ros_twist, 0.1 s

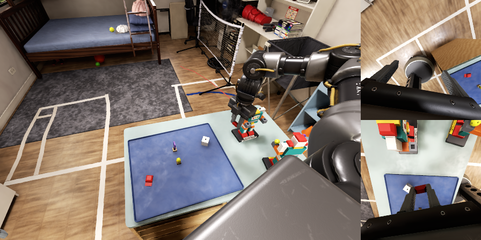R 412 -555 216, 0 1 -100, -100 3 0, 27. L 399 320 299, 0 -1 -100, 48 -88 1, 110. Base. Camera 117 -45 779, 58 -39 -72, -56 -83 0

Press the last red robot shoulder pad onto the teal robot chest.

right_twist: {linear: {x: 0.012, y: -0.262, z: 0.077}, angular: {x: 0.05, y: -0.01, z: -0.27}}
right_gripper: {position: 0.000}
left_twist: {linear: {x: 0.000, y: 0.000, z: 0.000}, angular: {x: 0.00, y: 0.00, z: 0.00}}
left_gripper: {position: 0.110}
cmd_vel: {linear: {x: 0.000, y: 0.000}, angular: {z: 0.00}}
